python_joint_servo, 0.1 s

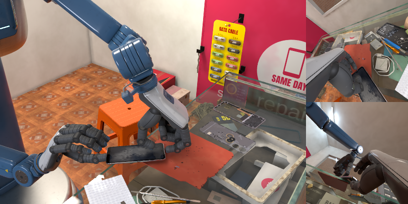R joints -7 1 -16 96 -10 39 11, 684 -19 7, 92 39 0, 0 0 100, 39, tips 22 36 177, 29 96 178, 6 97 178, -18 98 173, -39 101 155. L joints 56 15 -52 83 26 -106 78, 823 65 17, -17 -13 -98, -80 -56 22, 13, tips 24 -43 155, 24 -93 157, 9 -62 105, -14 -57 94, -30 -55 85. Torso joints 452. Camera 1224 -500 603, -51 68 -53, 80 60 1
right.servo_j([-0.118, 0.021, -0.279, 1.669, -0.166, 0.676, 0.188])
right.gripper.move(0.039)
right.move_thumb(0.022, 0.036, 0.177)
right.move_index(0.029, 0.096, 0.178)
right.move_middle(0.006, 0.097, 0.178)
right.move_ring(-0.018, 0.098, 0.173)
right.move_little(-0.039, 0.101, 0.155)
left.servo_j([0.979, 0.255, -0.902, 1.455, 0.455, -1.847, 1.359])
left.gripper.move(0.013)
left.move_thumb(0.024, -0.043, 0.155)
left.move_index(0.024, -0.093, 0.157)
left.move_middle(0.009, -0.062, 0.105)
left.move_ring(-0.014, -0.057, 0.094)
left.move_little(-0.030, -0.055, 0.085)
torso.move(0.452)

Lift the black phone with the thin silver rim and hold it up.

right.servo_j([-0.067, 0.054, -0.301, 1.623, -0.159, 0.687, 0.233])
right.gripper.move(0.024)
right.move_thumb(0.021, 0.043, 0.177)
right.move_index(0.030, 0.090, 0.178)
right.move_middle(0.006, 0.090, 0.178)
right.move_ring(-0.018, 0.091, 0.173)
right.move_little(-0.039, 0.094, 0.155)
left.servo_j([0.997, 0.260, -0.908, 1.457, 0.450, -1.823, 1.320])
left.gripper.move(0.011)
left.move_thumb(0.024, -0.046, 0.155)
left.move_index(0.024, -0.093, 0.156)
